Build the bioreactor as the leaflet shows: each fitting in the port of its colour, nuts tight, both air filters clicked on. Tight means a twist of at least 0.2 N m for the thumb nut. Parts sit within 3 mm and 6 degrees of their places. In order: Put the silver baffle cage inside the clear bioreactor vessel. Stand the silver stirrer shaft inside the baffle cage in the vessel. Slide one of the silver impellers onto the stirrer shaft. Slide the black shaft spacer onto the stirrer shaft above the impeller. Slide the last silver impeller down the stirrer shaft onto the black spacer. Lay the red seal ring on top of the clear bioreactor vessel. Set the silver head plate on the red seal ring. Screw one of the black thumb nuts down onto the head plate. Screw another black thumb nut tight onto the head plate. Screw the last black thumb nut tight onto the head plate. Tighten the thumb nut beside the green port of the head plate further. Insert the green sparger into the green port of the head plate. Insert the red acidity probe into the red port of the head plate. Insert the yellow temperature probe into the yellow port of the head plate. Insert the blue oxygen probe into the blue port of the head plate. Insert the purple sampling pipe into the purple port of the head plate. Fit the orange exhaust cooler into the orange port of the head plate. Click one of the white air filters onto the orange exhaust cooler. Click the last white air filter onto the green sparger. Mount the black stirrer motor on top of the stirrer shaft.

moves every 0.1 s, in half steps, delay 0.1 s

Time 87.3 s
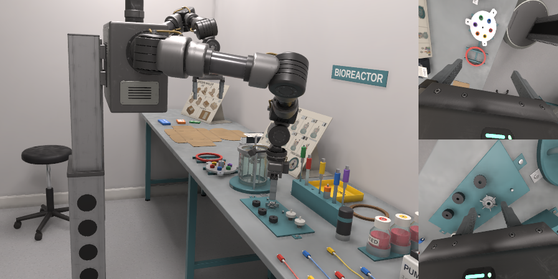C514 R560629568500600500519500598055e554523520 L501563680500600500408500461110e472478730

hold
hold
hold
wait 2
R500518500
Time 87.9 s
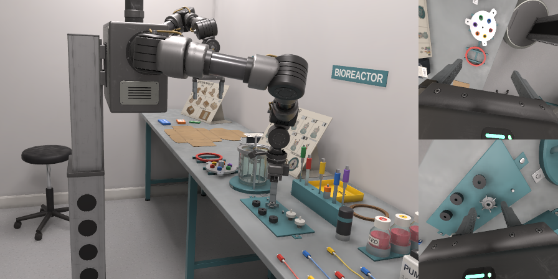C514 R560630568500600500519500598055e554524520 L501563680500600500408500461110e472478730

R498536500
R498542500
R500532500
R500518498e501508510
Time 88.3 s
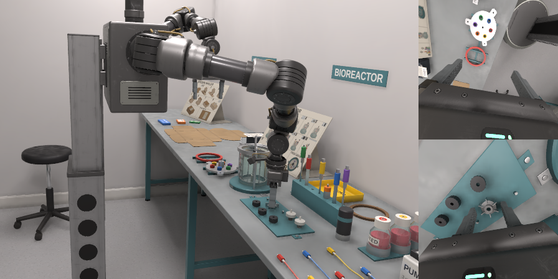C514 R560636569500600500519500598055e554527521 L501563680500600500408500461110e472478730

hold
R500500500
R498498502500500500480
R500500500
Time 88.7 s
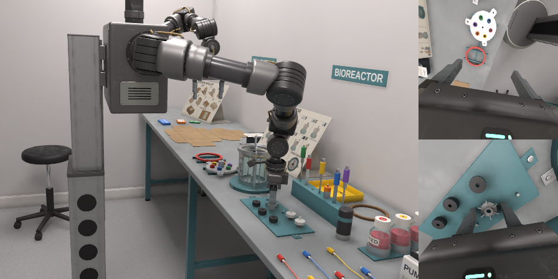C514 R560638568500600500519500598055e554528522 L501563680500600500408500461110e471478730

R500500500
hold
hold
hold
R500474500 L501512506e498500502
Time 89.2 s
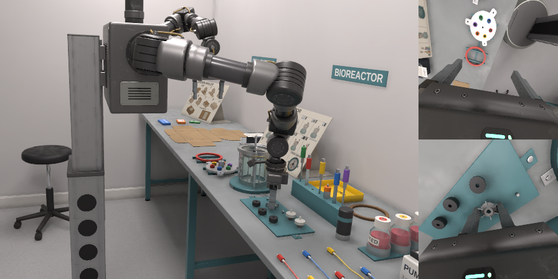C514 R560638568500600500519500598039e554528522 L501563680500600500408500461110e471478730

R500442502500500500506 L502528514500500500492e496498502
R499404512 L503556526e498506504
R495380524 L506580537500500500486e503530512
R491372545 L505598543e506560521
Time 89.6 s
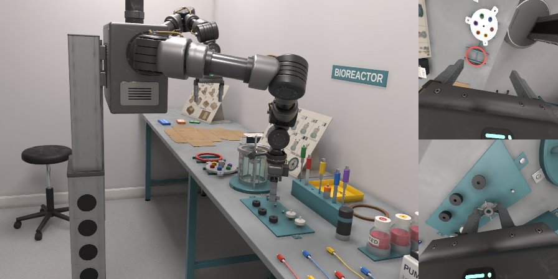C514 R560628569500600501519499598039e554522521 L502568682500600500408500461102e471478731

R489376565 L507606545500500500495e505576525
R485386583498502502500 L507610547e501580526
R482396595 L509610545500500498494e500578522
R478406606500502500500 L507610545e498576518
